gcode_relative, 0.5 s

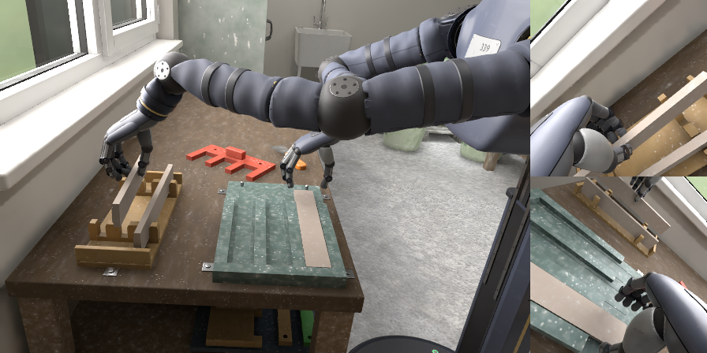R 412 -17 918, 0 0 -100, 100 7 0, 60, tips 15 9 124, 21 84 126, 4 85 125, -12 84 122, -27 87 109. L 766 95 965, -7 0 -100, -100 -2 7, 7, tips 18 -37 125, 22 -59 123, 5 -58 121, -12 -70 122, -28 -71 109. Base. Camera 483 848 1325, 3 -91 -42, -100 -6 6

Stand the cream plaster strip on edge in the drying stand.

T1 G91 G1 X0.7 Y-0.5 Z-36.6 A0.0 B0.0 C0.0 S55.5
T1 M100 (thumb) 0.1 -0.1 0.0
T1 M100 (little) 0.2 -1.2 0.3
T2 G91 G1 X-0.8 Y1.0 Z-15.6 A-0.9 B1.4 C-3.1 S0.0
